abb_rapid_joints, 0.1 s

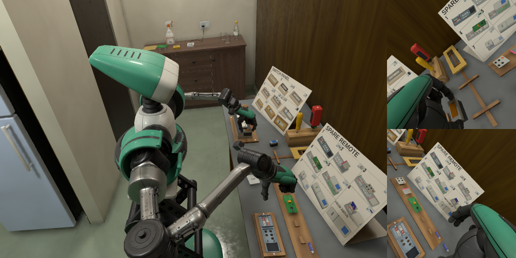R joints 121 87 -106 130 -94 63 -159, 412 -252 317, 1 0 -100, 91 41 1, 66, tips 16 6 125, 23 87 126, 6 87 126, -10 40 66, -21 39 60. L joints -5 65 2 133 44 -73 39, 413 290 186, 1 1 -100, -100 1 -1, 25, tips 15 -19 124, 17 -72 125, 6 -45 62, -10 -42 56, -22 -42 51. Torso joints 325. Base. Camera 213 -852 993, -6 83 -56, 99 0 -10
T_ROB_R: MoveAbsJ [120.6,87.1,-105.8,130.2,-94.4,63.0,-158.5], vmax, fine, tool0;
T_ROB_R: g_MoveTo 66.1;
T_ROB_R: Set_thumb [15.7,5.8,124.6];
T_ROB_R: Set_index [23.4,87.0,125.7];
T_ROB_R: Set_middle [6.5,86.8,125.7];
T_ROB_R: Set_ring [-9.7,40.4,65.8];
T_ROB_R: Set_little [-21.2,39.0,59.5];
T_ROB_L: MoveAbsJ [-4.6,64.6,1.8,133.4,43.7,-73.0,38.8], vmax, fine, tool0;
T_ROB_L: g_MoveTo 25.0;
T_ROB_L: Set_thumb [15.3,-18.9,124.4];
T_ROB_L: Set_index [16.6,-72.5,125.4];
T_ROB_L: Set_middle [6.3,-45.4,62.4];
T_ROB_L: Set_ring [-10.3,-42.3,56.1];
T_ROB_L: Set_little [-22.0,-41.9,50.7];
Set_torso [325.1];
Set_base [0.0,0.0,0.0];

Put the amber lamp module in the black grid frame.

T_ROB_R: MoveAbsJ [120.5,87.0,-105.9,130.2,-94.5,62.9,-158.5], vmax, fine, tool0;
T_ROB_R: g_MoveTo 66.4;
T_ROB_R: Set_thumb [16.2,5.9,124.6];
T_ROB_R: Set_index [23.3,87.4,125.7];
T_ROB_R: Set_middle [6.4,87.0,125.7];
T_ROB_R: Set_ring [-9.8,40.3,65.5];
T_ROB_R: Set_little [-21.0,39.0,59.6];
T_ROB_L: MoveAbsJ [-16.4,63.5,17.7,127.8,50.4,-68.7,27.5], vmax, fine, tool0;
T_ROB_L: g_MoveTo 9.6;
T_ROB_L: Set_thumb [18.8,-47.9,116.3];
T_ROB_L: Set_index [19.3,-43.7,116.3];
T_ROB_L: Set_middle [6.3,-45.0,62.8];
T_ROB_L: Set_ring [-10.3,-43.2,56.1];
T_ROB_L: Set_little [-21.5,-41.5,50.9];
Set_base [0.0,0.1,0.0];
